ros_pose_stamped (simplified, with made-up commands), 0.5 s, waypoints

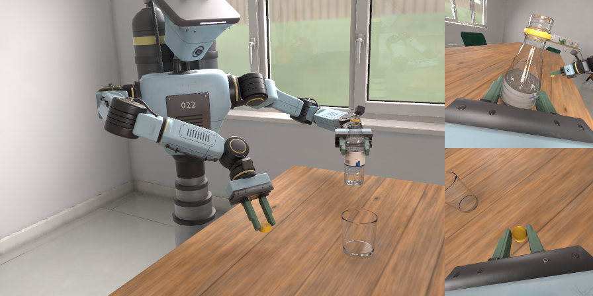R 533 118 815, 68 18 -71, 25 -97 0, 31. L 349 459 910, 90 -40 -14, -41 -91 0, 56. Camera 1469 -148 1295, -94 17 -28, 20 98 -6
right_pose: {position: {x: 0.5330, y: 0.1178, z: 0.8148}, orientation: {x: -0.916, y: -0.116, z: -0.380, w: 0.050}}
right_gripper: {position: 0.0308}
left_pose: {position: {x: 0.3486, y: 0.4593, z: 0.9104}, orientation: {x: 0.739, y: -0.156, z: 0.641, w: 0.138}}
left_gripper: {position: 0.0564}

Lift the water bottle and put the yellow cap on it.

right_pose: {position: {x: 0.5077, y: 0.1260, z: 0.9789}, orientation: {x: -0.919, y: -0.211, z: -0.324, w: 0.071}}
right_gripper: {position: 0.0253}
left_pose: {position: {x: 0.4396, y: 0.3118, z: 0.9512}, orientation: {x: 0.730, y: -0.194, z: 0.634, w: 0.165}}
left_gripper: {position: 0.0510}
